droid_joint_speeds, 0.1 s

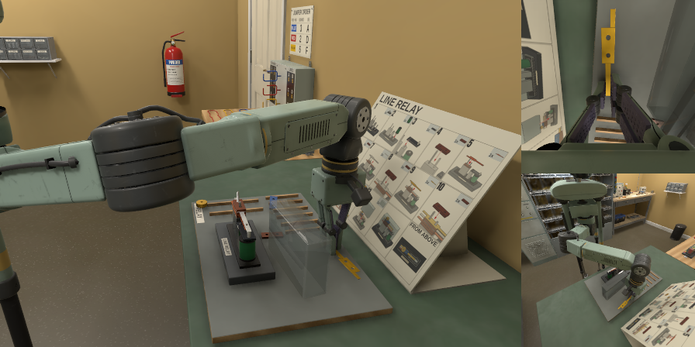R joints 28 105 -95 79 -74 88 117, 805 128 879, 0 0 -100, -91 -41 0, 7. Torso joints 618. Base. Camera 696 -510 1266, -5 93 -37, 100 5 1

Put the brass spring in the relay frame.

[0.00, 0.00, 0.00, 0.00, 0.00, 0.00, 0.00, 1.00, 0.000, 0.000, 0.000, 0.00]
